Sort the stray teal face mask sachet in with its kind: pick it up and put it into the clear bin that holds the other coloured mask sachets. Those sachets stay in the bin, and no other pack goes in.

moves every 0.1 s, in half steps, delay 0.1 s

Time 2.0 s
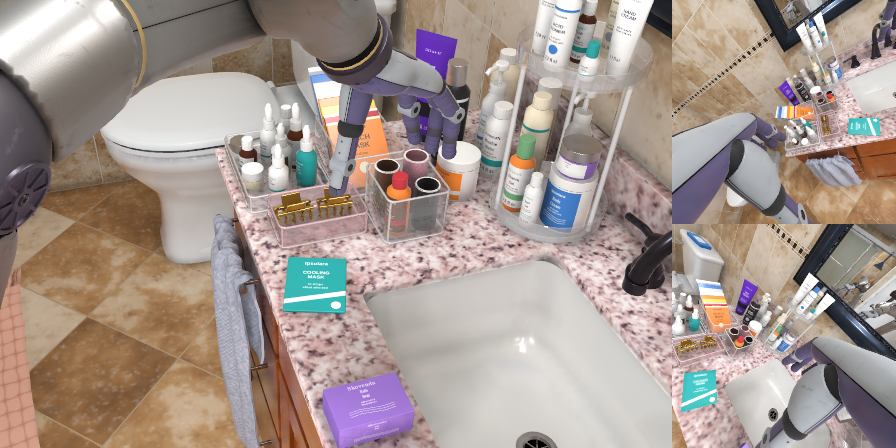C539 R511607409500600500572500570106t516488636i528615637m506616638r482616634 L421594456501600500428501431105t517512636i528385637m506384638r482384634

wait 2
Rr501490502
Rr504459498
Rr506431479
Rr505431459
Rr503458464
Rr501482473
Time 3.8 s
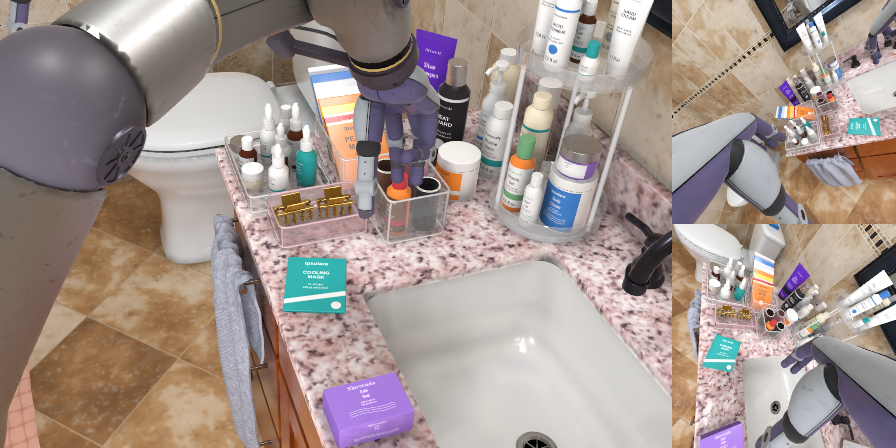C539 R513620413502595468538528588099t517494637i528610638m505610638r489530588 L421594456501600500428501431105t517512636i528385637m506384638r482384634

R485560533477428520500
R482560534485428524500
R482562536491428524500
R477560536497430525500
R474558537502430525500
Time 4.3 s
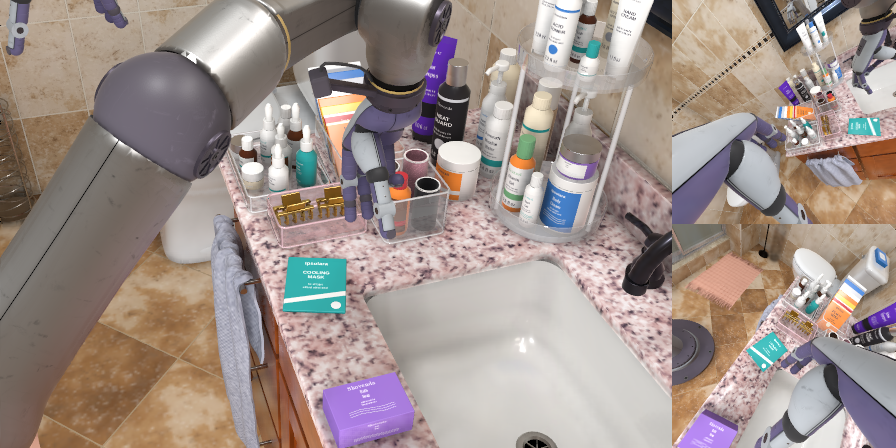C539 R509638423513589456464545581100t517493637i528610638m505610638r489531588 L421594456501600500428501431105t517512636i528385637m505384638r482384634

R474560537508430526500
R473560536514430526500
R471558535518432528500
R467556533521434527500
R465558533528436526500
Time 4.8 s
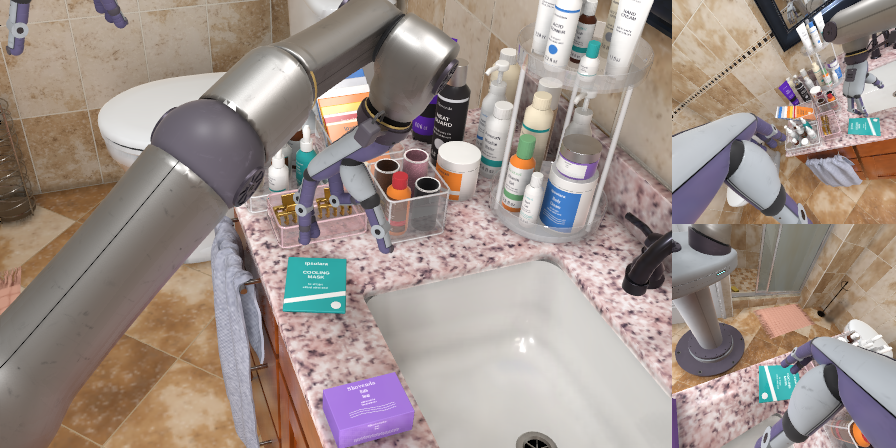C539 R502653433514596474415525547100t517493637i528610638m505610638r489531588 L421594456501600500428501431105t517512636i528385637m506384638r482384634

R468562527527446523500
R475564521520458520500
R484558515514472513500
R491550509508484506500
R497532503503494503500
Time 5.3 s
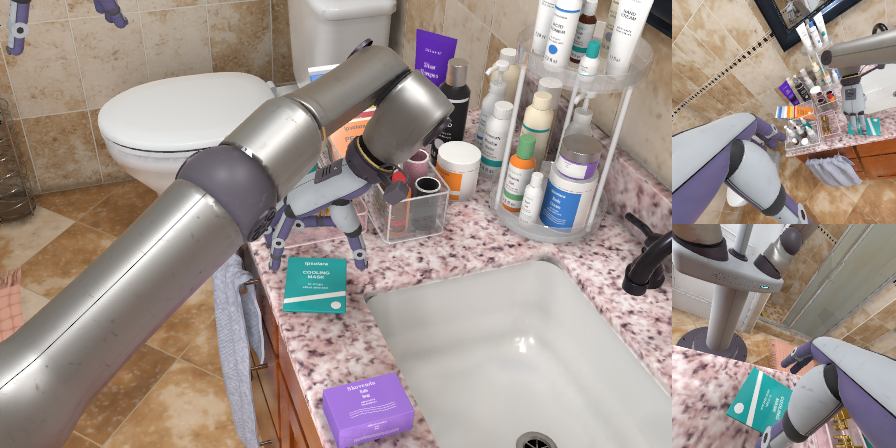C539 R494669441501600498400501506100t517493637i528610638m505610638r489531588 L421594456501600500428501431105t517512636i528385637m505384638r482384634

hold
hold
hold
R500502500
R498506499
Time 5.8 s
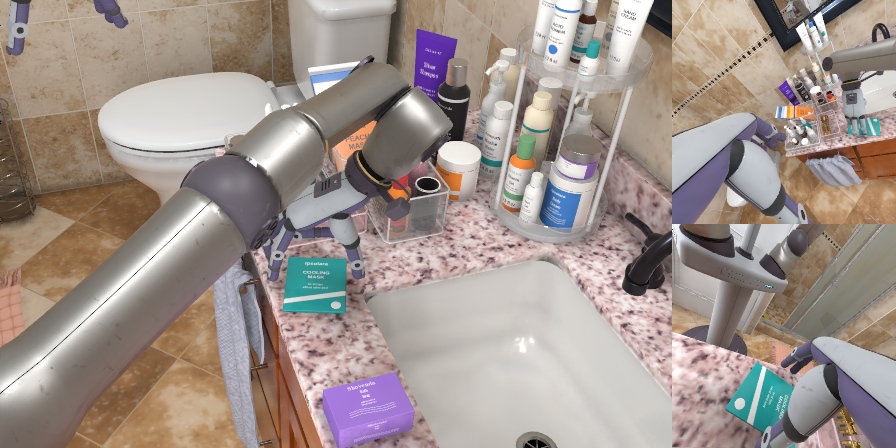C539 R494673442500600500400500503100t517493637i528610638m505610638r489531588 L421594456501600500428500431105t517512636i528385637m506384638r482384634

R498510499
R498510499
R497510501500498500500
R497510501
R498510499
